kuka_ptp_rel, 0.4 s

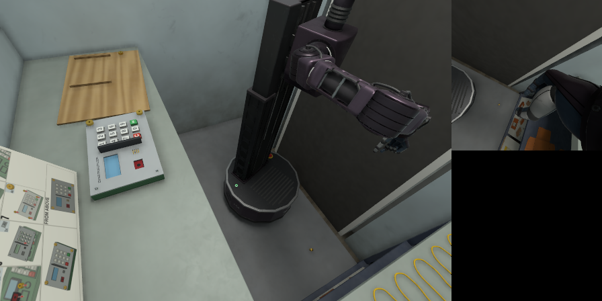R joints 104 32 -116 118 82 -51 30, 409 -25 919, -15 -25 -96, 49 82 -29, 17, tips 12 18 105, 13 60 105, 6 37 63, -8 34 56, -18 33 50. Torso joints 649. Base. Camera 329 -833 1501, -41 50 -77, 71 70 7

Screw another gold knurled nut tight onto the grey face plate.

PTP_REL {A1 0.44, A2 -0.01, A3 -0.05, A4 0.10, A5 0.43, A6 0.01, A7 -0.07}
GRIP(17.3)
SET_torso({t1 -38.7})
